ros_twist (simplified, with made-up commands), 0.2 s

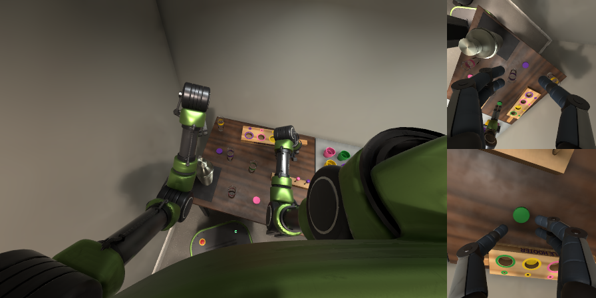R 414 -458 65, 0 0 -100, 19 98 0, 45, tips 0 -31 145, 12 30 147, -12 31 147. L 545 -40 322, 0 0 -100, 100 0 0, 56, tips 0 37 146, 12 -35 146, -12 -35 146. Base. Head -15 60. Camera 98 -20 885, 48 -13 -87, -27 -96 0

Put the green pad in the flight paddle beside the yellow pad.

right_twist: {linear: {x: -0.003, y: 0.002, z: -0.055}, angular: {x: 0.00, y: 0.00, z: 0.00}}
right_gripper: {position: 0.045}
right_thumb: {thumb_x: 0.000, thumb_y: 0.000, thumb_z: 0.000}
right_index: {index_x: 0.000, index_y: 0.000, index_z: 0.000}
right_middle: {middle_x: 0.000, middle_y: 0.000, middle_z: 0.000}
left_twist: {linear: {x: 0.000, y: 0.000, z: 0.000}, angular: {x: 0.00, y: 0.00, z: 0.00}}
left_gripper: {position: 0.056}
left_thumb: {thumb_x: 0.000, thumb_y: 0.000, thumb_z: 0.000}
left_index: {index_x: 0.000, index_y: 0.000, index_z: 0.000}
left_middle: {middle_x: 0.000, middle_y: 0.000, middle_z: 0.000}
cmd_vel: {linear: {x: 0.000, y: 0.000}, angular: {z: 0.00}}
head: {pan: 0.00, tilt: 0.00}
